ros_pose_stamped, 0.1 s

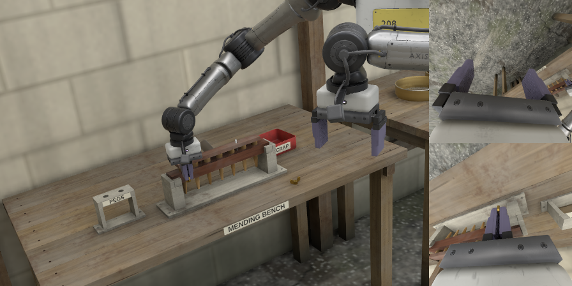R 270 -609 153, 0 0 -100, 78 -63 0, 3. L 528 0 452, 0 0 -100, 0 -100 0, 94. Base. Camera 1373 335 862, -74 -55 -39, -55 82 -13
right_pose: {position: {x: 0.2699, y: -0.6089, z: 0.1535}, orientation: {x: -0.902, y: -0.432, z: 0.001, w: 0.001}}
right_gripper: {position: 0.0032}
left_pose: {position: {x: 0.5277, y: -0.0003, z: 0.4518}, orientation: {x: 1.000, y: 0.000, z: 0.000, w: 0.001}}
left_gripper: {position: 0.0940}
base: {forward: 0.0000, left: 0.0000, turn_left: 0.000}

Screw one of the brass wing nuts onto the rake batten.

right_pose: {position: {x: 0.2261, y: -0.6241, z: 0.1804}, orientation: {x: -0.773, y: -0.634, z: 0.002, w: 0.001}}
right_gripper: {position: 0.0002}
left_pose: {position: {x: 0.5276, y: -0.0004, z: 0.4522}, orientation: {x: 1.000, y: 0.000, z: 0.000, w: 0.000}}
base: {forward: 0.0000, left: -0.0001, turn_left: 0.000}
